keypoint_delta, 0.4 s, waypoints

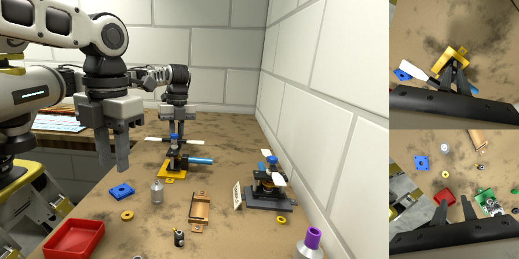R -140 190 356, 0 100 0, 89 0 -46, 32. L -52 272 661, -1 100 -9, 95 4 32, 13. Base. Camera 1210, 1 33 94, 100 -3 0

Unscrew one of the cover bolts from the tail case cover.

R500500500501501499501501500 L501502501492498472508503526 B500500500
